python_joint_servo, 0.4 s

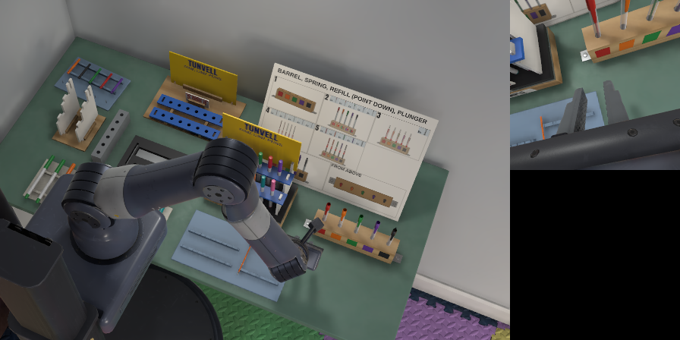R joints 82 54 97 63 43 44, 257 -407 97, 61 1 -79, 2 -100 0, 24. Torso joints 572. Base. Camera -488 -543 1689, 48 17 -86, 41 -91 4
arm.servo_j([1.424, 0.949, 1.695, 1.104, 0.746, 0.766])
arm.gripper.move(0.024)
torso.move(0.572)
base.move(0.000, 0.000, 0.000)

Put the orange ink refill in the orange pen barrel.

arm.servo_j([1.195, 0.844, 1.984, 0.750, 0.315, 1.215])
